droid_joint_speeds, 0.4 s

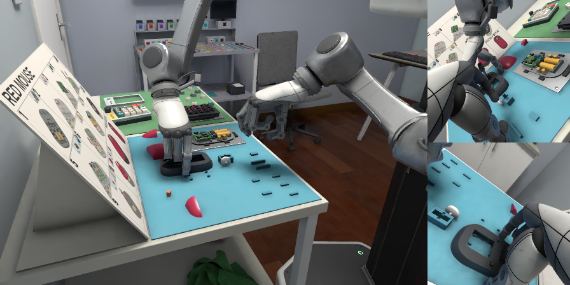R joints 86 9 -139 64 25 31 54, 576 108 16, 0 2 -100, -30 95 2, 47, tips 11 7 134, 16 95 135, 7 47 80, -11 43 71. L joints 13 31 -76 128 -27 -93 80, 398 78 67, 17 0 -99, -99 -1 -17, 20, tips 16 -25 122, 17 -76 124, 7 -47 80, -10 -44 71. Torso joints 847. Base. Camera 495 720 363, 1 -90 -44, -100 -1 0

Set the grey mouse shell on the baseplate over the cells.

[0.00, 0.00, 0.00, 0.00, 0.00, 0.00, 0.00, 0.62, 0.004, 0.015, -0.015, 0.000, -0.014, -0.015, 0.000, 0.000, 0.000, 0.000, 0.000, 0.000, 0.00, 0.00, 0.00, 0.00, 0.00, 0.00, 0.00, 0.81, 0.000, 0.000, 0.000, 0.000, 0.000, 0.000, 0.000, 0.000, 0.000, 0.000, 0.000, 0.000, 0.000, 0.000, 0.000, 0.000]
